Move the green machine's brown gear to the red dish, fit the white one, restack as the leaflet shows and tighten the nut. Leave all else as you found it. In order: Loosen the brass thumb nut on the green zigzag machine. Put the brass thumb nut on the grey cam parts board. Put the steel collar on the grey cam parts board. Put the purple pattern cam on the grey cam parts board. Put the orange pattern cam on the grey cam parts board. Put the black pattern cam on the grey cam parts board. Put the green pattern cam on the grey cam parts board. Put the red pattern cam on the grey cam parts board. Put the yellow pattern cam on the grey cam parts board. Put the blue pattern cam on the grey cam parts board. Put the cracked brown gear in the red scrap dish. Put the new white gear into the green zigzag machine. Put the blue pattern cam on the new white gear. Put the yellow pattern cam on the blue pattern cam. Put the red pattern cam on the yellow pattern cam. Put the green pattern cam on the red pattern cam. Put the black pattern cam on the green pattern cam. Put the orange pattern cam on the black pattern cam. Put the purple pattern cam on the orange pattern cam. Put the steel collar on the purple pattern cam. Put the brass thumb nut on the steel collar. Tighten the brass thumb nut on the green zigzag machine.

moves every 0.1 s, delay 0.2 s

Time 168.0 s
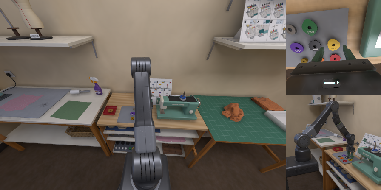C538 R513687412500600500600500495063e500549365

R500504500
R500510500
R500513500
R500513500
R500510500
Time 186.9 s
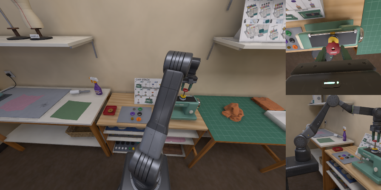C538 R594622417500600500600500495047e539539346

R499516499
R499521499
R499524499
R499518499
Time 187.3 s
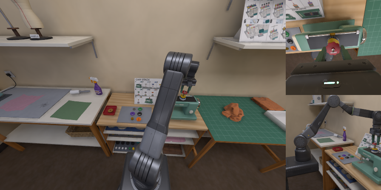C538 R594629417500600500600500495047e540541348

R498511499
R498504499
hold
R499501499
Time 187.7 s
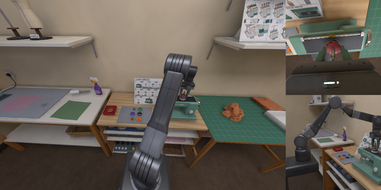C538 R594636417500600500600500495047e540542350

R499501499500500501500
hold
hold
R499501499500500500516
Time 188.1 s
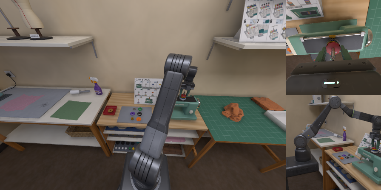C538 R594636417500600500600500495047e541542350

hold
hold
hold
R498497499
R498490499
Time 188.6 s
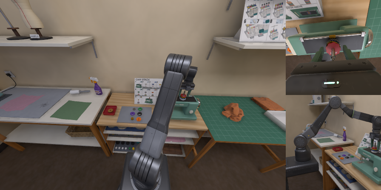C538 R594637417500600500600500495063e541542350

R499480499
R499468499
R499460499
R498464499
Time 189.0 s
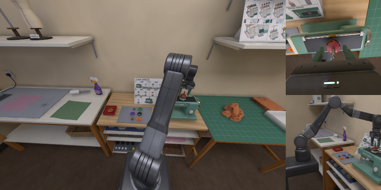C538 R594633417500600500600500495063e540541349

R495475499
R489486501
R480493502
R467498503
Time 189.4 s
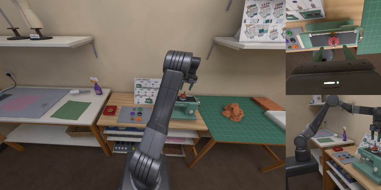C538 R592618417500600500600500495063e537537345

R456501505
R449505506
R447508506
R446510506
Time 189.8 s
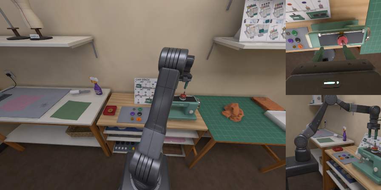C538 R580618419500600500600500495063e531534344

R446511506
R446512506
R447512506
R447512506
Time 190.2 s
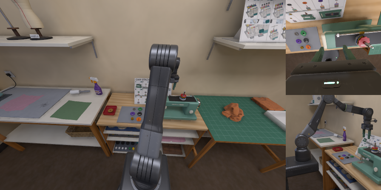C538 R554623422500600500600500495063e519531343

R447512506500499500500
R447512506
R447512506
R448515506
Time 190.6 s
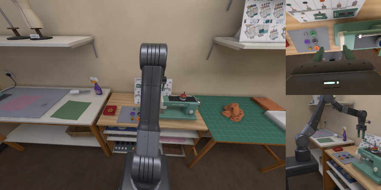C538 R534628425500600500600500495063e512531344

R450519506
R454526505
R459533504
R467541503501499501500
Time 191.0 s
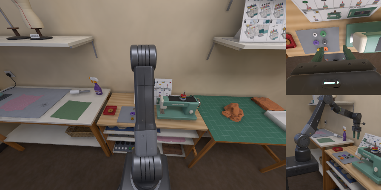C538 R510636428501600500600499496063e500534348

R475546503
R485550501
R492553500
R497553499
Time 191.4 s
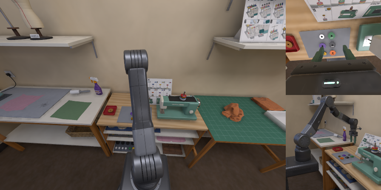C538 R496655430500600500600500496063e494542356

R500552499
R501546499
R501537499
R500523499
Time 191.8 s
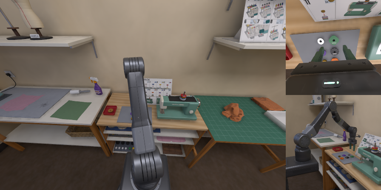C538 R495675430500600500600500496063e492551364

R500512499
R500504499
hold
hold
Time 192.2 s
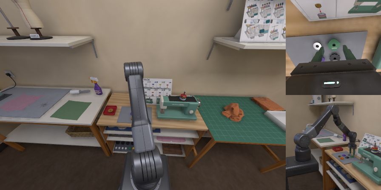C538 R495687430500600500600500496063e490558370

hold
hold
R502499499
hold
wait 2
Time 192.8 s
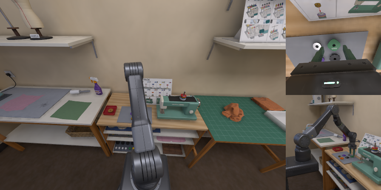C538 R495687430500600500600500496063e491558370

R501505499
R501510499
R501513500
R500512500500499500500
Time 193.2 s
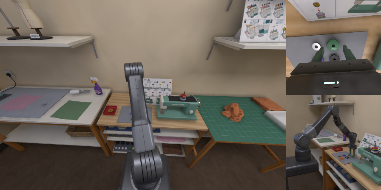C538 R496689430500600500600500496063e491559371

R501510500
R500506499500500500500
R500502499
hold
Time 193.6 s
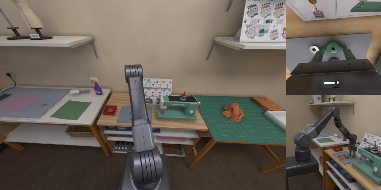C538 R496694430500600500600500497063e490562373

R501500499500500500460
R501500499500500500460
R500499499500500500460
hold
R500499499500500500460
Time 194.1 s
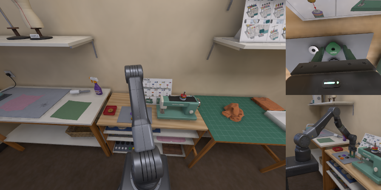C538 R496694430500600500600500497057e490562373

R501499500500500500490
R501499500500500500490
R500499499500500500490
hold
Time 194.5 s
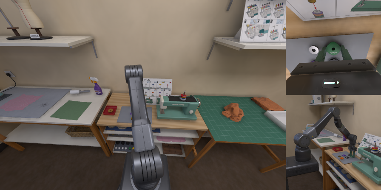C538 R496694430500600500600500497048e490562373

hold
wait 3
R501491499
R501480499
R501465499
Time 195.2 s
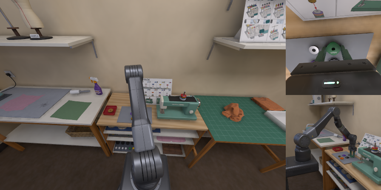C538 R496694430500600500600500497048e490562373

R500454499
R500447500
R501446500
R503446499
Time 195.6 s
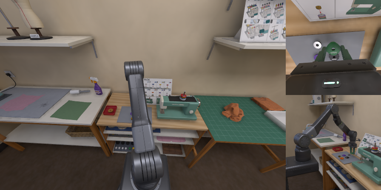C538 R496678430500600500600500497048e492551364

R506446498
R512447498
R520450497
R529456496
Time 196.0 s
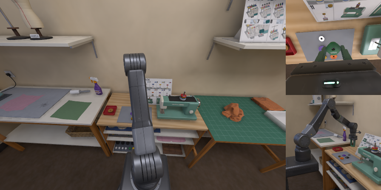C538 R498655430500600500600500497048e495540354

R537461495
R543469493
R548475492
R550481492500501500500
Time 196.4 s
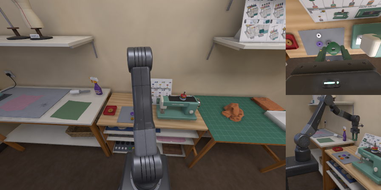C538 R511636428500600500600500497048e503533347

R552484493
R552486492
R552486492
R551485492
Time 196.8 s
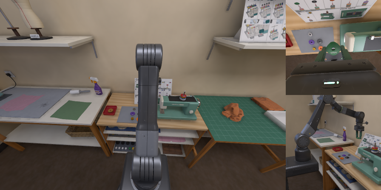C538 R530629426499600500600501496048e510531344

R552485492
R552486492
R551486492
R551487492
